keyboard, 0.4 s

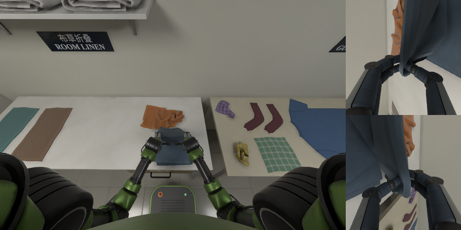R 98 826 389, 0 57 82, 0 -82 57, 4, tips 0 -10 142, 12 11 145, -12 12 145. L -105 826 390, 0 57 82, 0 82 -57, 0, tips 0 7 141, 12 -8 144, -12 -9 144. Base. Head 0 55. Camera 1803, 0 82 57, 100 0 0

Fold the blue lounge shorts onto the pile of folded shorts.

R> d1 f26 s33 x4 L> f26 s33
